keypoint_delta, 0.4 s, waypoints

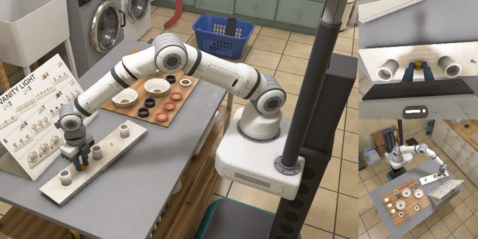R -330 968 892, 0 100 0, 56 0 83, 24. Base. Camera 1015, 1 64 77, 100 -2 0

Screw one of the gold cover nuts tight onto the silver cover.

R500500500492501535508501466 B500500500
